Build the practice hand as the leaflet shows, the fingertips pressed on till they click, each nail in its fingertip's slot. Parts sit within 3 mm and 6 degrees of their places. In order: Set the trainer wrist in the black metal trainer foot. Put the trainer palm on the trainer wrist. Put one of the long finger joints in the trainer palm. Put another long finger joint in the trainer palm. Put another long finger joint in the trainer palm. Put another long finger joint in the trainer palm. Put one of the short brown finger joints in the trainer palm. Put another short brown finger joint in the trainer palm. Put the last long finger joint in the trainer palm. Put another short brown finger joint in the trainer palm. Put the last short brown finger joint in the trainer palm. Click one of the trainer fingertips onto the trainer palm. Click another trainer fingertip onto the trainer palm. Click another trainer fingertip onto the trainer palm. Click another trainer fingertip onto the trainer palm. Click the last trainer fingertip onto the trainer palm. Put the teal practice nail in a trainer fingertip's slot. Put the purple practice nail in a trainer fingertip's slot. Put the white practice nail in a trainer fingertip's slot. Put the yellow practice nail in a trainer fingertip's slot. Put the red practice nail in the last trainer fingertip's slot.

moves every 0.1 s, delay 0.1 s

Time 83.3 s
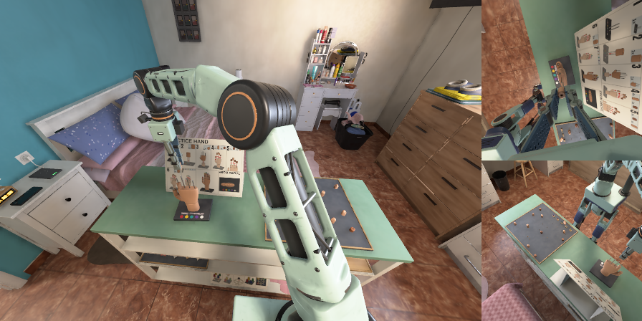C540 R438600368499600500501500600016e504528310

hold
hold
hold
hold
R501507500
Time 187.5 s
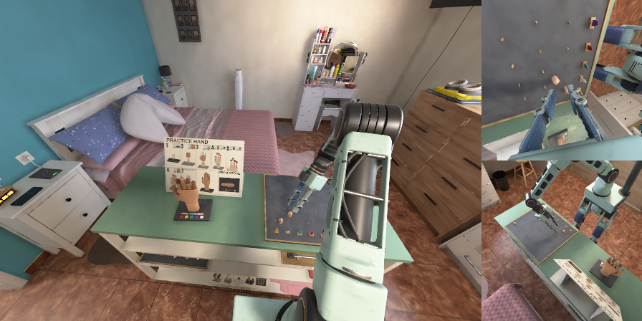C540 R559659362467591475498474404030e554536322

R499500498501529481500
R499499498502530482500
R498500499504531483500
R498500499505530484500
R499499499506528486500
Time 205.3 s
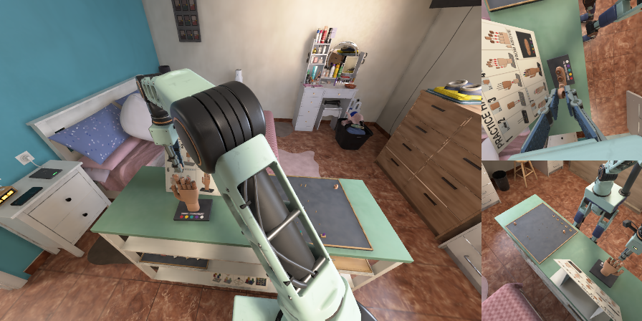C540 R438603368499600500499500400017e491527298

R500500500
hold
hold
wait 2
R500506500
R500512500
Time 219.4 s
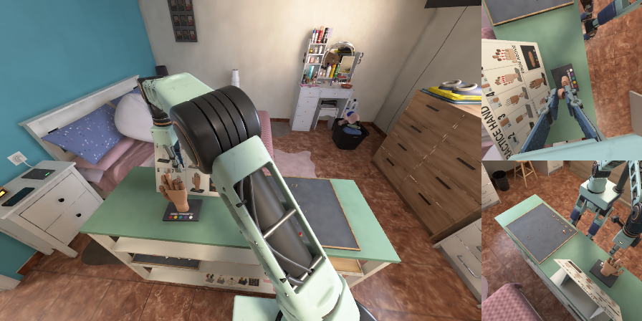C540 R435606368500600500497500400017e489529300

R483503497500497501500
R492501499
hold
hold
hold
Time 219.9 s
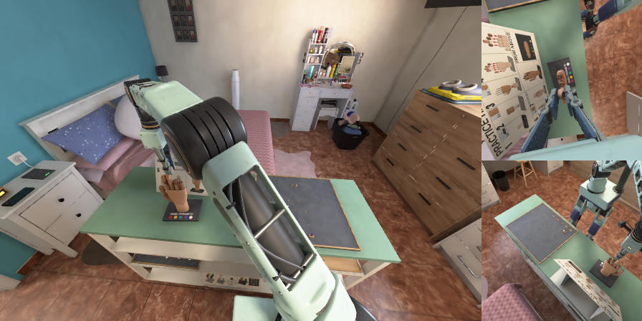C540 R430607367499600500499500400017e487532300

hold
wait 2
R500506500
R500513500
R500518500500501500500
R501519499
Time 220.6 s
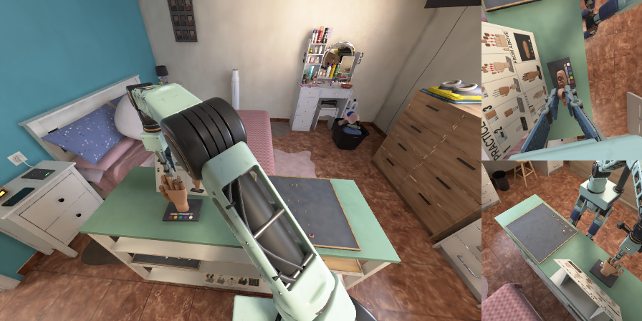C540 R430611367499600499499499400017e486532300

R501515500
R500510500
R500506500
R500505500
R500503500
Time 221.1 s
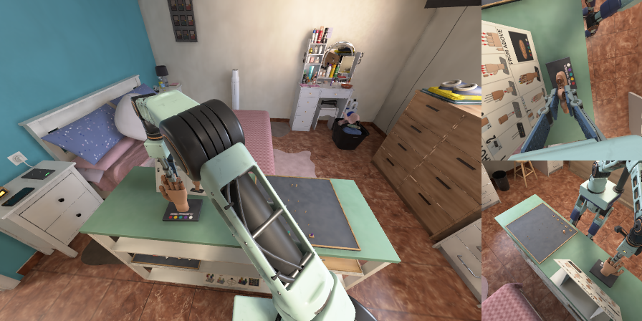C540 R430617367499600500499500400017e486533301

hold
hold
R500505500
R500509500
R500511500
R500513500
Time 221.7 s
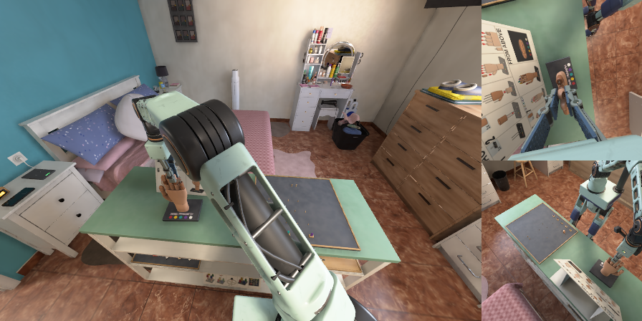C540 R430618367499600500499500400017e485533301

hold
R500508500
hold
hold
R500505500
R500501500500500499513
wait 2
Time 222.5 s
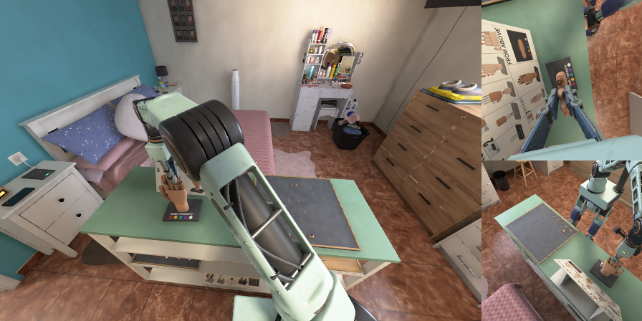C540 R430619367499600500499500400024e485533301

hold
R500498500
R499492500
R500484500
R500474500
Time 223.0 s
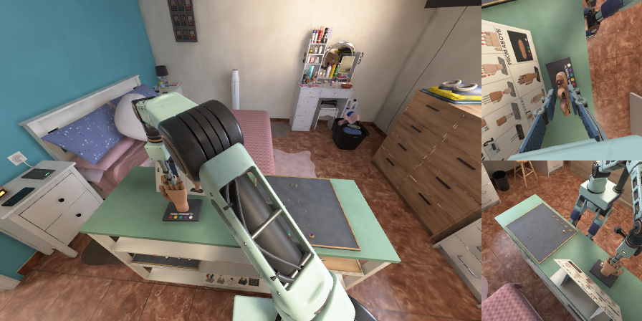C540 R430617367499600500499500400030e486532300

R501467500
R505469500500502499500
R512477498499504499500
R526486496499508500500
R541493494500512500500
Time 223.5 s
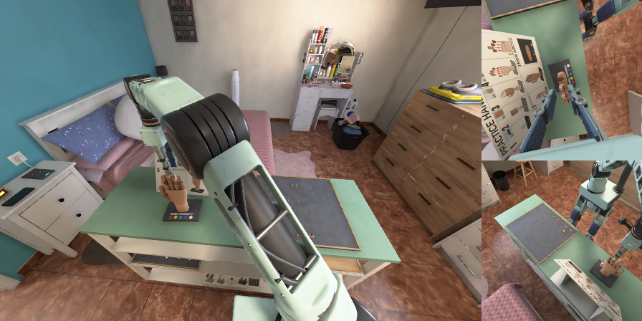C540 R437602366500600500492500400030e491527297

R551502492500515500500
R556511491500518500500
R556521491500518499500
R553526491500516499500
R552532491500516499500
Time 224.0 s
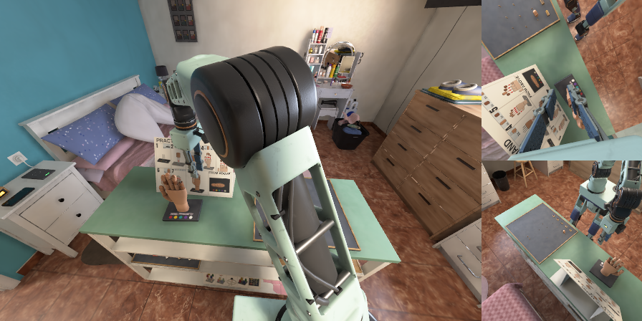C540 R463608362500600500464500407030e505514288

R549534492500515500500
R549536492500515500500
R549536492500515499500
R549536492500515499500
R549536492500515500500
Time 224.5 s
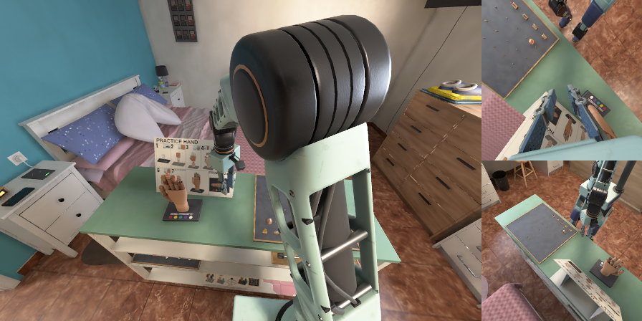C540 R490628358500600501439500421030e512512287

R548536492500515500500
R547535492500515500500
R548536492500515499500
R547535492501514499500
R542531493501513500500
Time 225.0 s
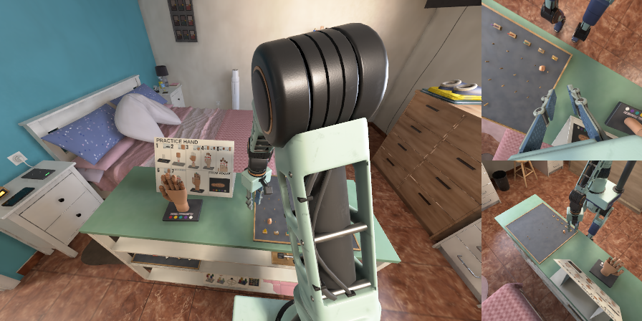C540 R517648354499600500419500442030e515515295

R535525494500511500500
R524517496500507500500
R514511497500504499500
R506505498500502499500
R502501499
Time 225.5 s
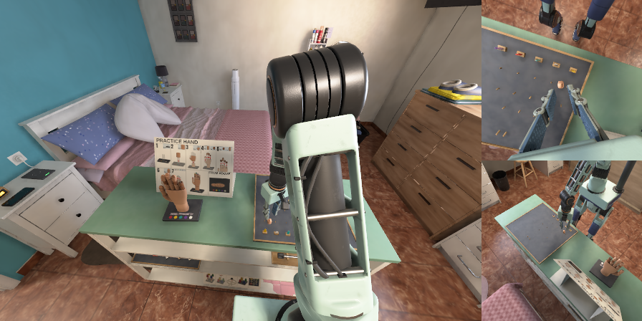C540 R531659351499600501411500455030e519518302

hold
hold
hold
hold
R499505501500505500500
R499511501500510500500
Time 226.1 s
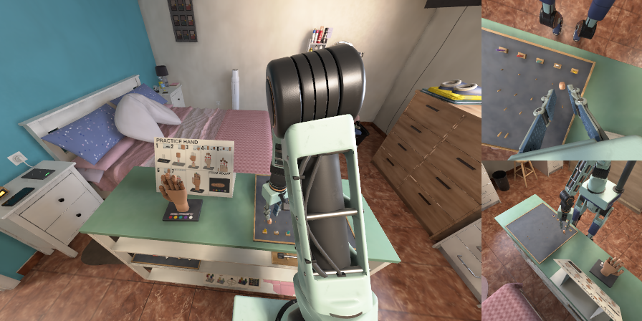C540 R531659351499600501410500456030e518518303

R499517500500512500500
R499521500500513500500
R500521500500509500500
R500517500
R500511500
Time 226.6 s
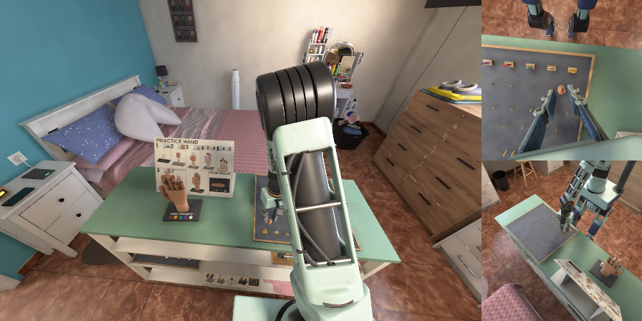C540 R531669351500600500403500474030e517524310

R500506500500500500470
hold
hold
hold
hold
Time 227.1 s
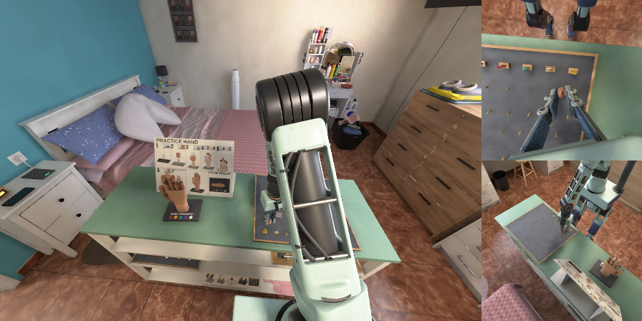C540 R531671352499600500403500474017e517525312

hold
R500499500
R500493500
R500485500
R499476500500499500500
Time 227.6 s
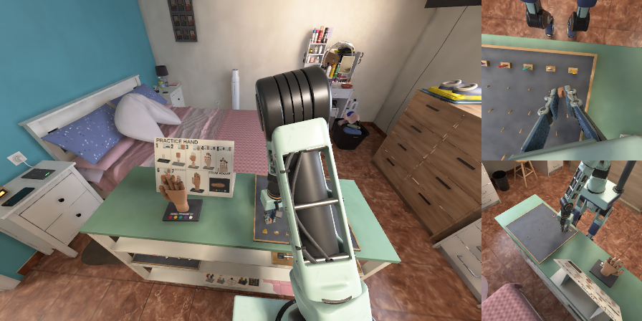C540 R531668352499600501403500474017e516523309

R497470500500498500500
R488466502500495500500
R477463504500490500500
R466460506499485499500
R459461507499481499500
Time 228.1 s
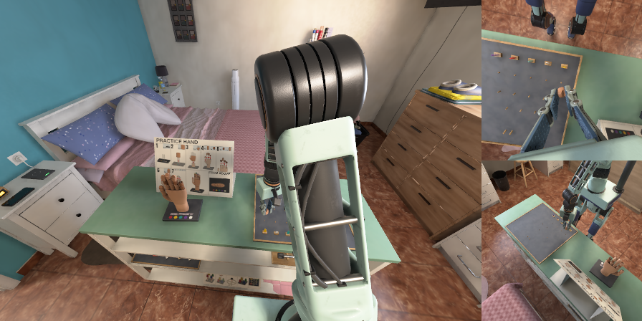C540 R522649353500600501408500460017e514514294

R455461509499479500500
R454462508500479501500
R454463508500479501500
R453462508499479500500
R453462509499479500500
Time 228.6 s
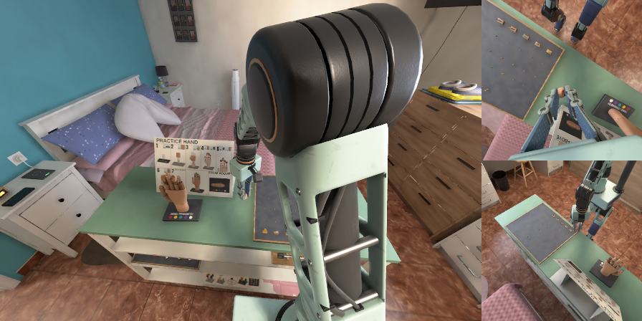C540 R497627357500600501431500427017e512511284

R454463508500479501500
R453464508500479501500
R452466508500479500500
R449469509499479500500
R447473510499480500500
